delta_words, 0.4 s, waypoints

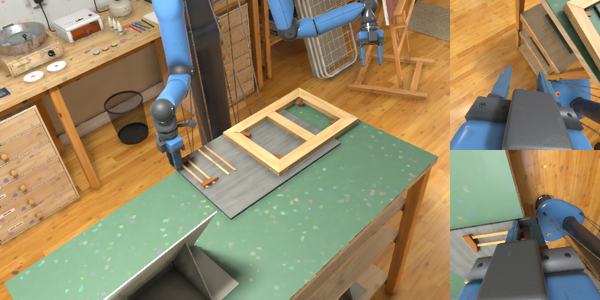R -284 993 1105, 0 100 0, -63 0 78, 24. L 485 933 1534, -1 79 -62, -100 0 1, 55. Base. Camera 1028, -7 65 75, 99 11 0

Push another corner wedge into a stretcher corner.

R down 6 close 3 L right 0 B500500500
